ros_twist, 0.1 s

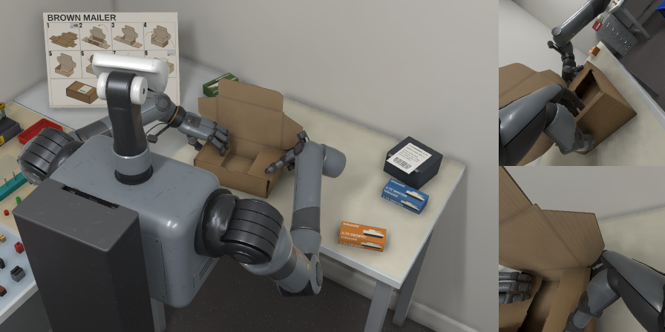R 625 -50 857, -19 82 -54, 96 3 -28, 76, tips 15 -23 116, 28 96 126, 6 43 75, -13 40 67. L 597 139 849, 33 -23 -92, -11 95 -28, 46, tips 17 -17 123, 27 -80 124, 6 -79 124, -15 -76 121. Base. Camera -616 -522 2035, 68 30 -67, 43 -90 2

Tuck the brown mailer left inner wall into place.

right_twist: {linear: {x: 0.000, y: 0.000, z: 0.000}, angular: {x: 0.00, y: 0.00, z: 0.00}}
right_gripper: {position: 0.061}
right_thumb: {thumb_x: 0.000, thumb_y: 0.000, thumb_z: 0.000}
right_index: {index_x: 0.000, index_y: 0.000, index_z: 0.000}
right_middle: {middle_x: 0.000, middle_y: 0.000, middle_z: 0.000}
right_ring: {ring_x: 0.000, ring_y: 0.000, ring_z: 0.000}
left_twist: {linear: {x: 0.005, y: 0.007, z: -0.051}, angular: {x: 0.62, y: 0.11, z: -0.01}}
left_gripper: {position: 0.038}
left_thumb: {thumb_x: 0.000, thumb_y: 0.000, thumb_z: 0.000}
left_index: {index_x: -0.003, index_y: 0.017, index_z: 0.003}
left_middle: {middle_x: 0.000, middle_y: 0.018, middle_z: 0.005}
left_ring: {ring_x: -0.007, ring_y: 0.014, ring_z: 0.000}
cmd_vel: {linear: {x: 0.000, y: 0.000}, angular: {z: 0.00}}
